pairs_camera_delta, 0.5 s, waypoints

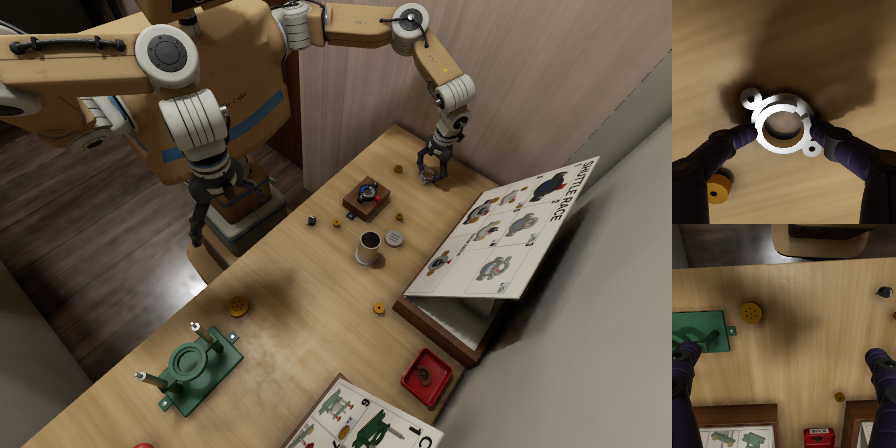R -200 -12 640, -6 53 85, 71 -57 41, 126, tips 0 -74 146, 0 74 147. L 295 -162 1080, -6 53 84, 54 73 -42, 40, tips 0 28 146, 0 -28 146. Base. Camera 832, 6 -53 -85

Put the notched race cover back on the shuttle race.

R: position x=-1 y=+0 z=+0 | L: position x=-37 y=-26 z=-84 rotation rx=-0.8 ry=+5.6 rz=+8.2 grip=-16 thumb thumb_x=+0 thumb_y=-11 thumb_z=-2 index index_x=+0 index_y=+17 index_z=-4
